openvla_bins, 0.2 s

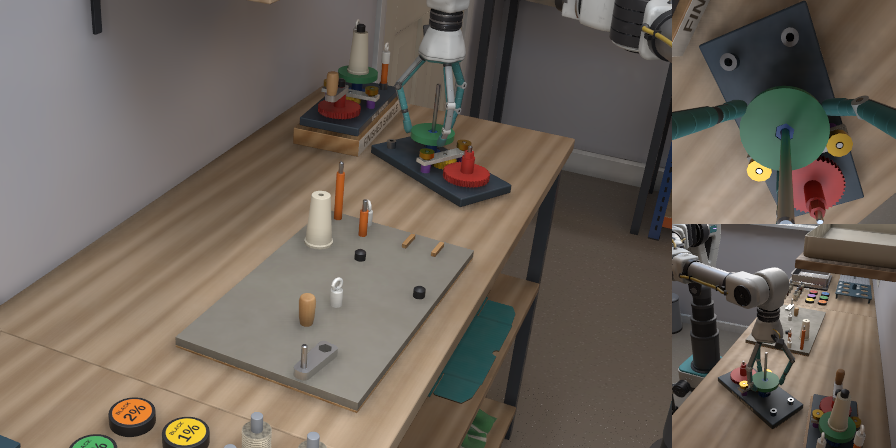R 184 -177 1764, -6 88 47, 96 18 -22, 78, tips 0 -45 199, 40 23 199, -39 23 199. Base. Camera 746, 6 -88 -47

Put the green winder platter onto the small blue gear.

128 128 128 128 128 128 92 128 126 128 130 129 128 126 129 129 128 128 128
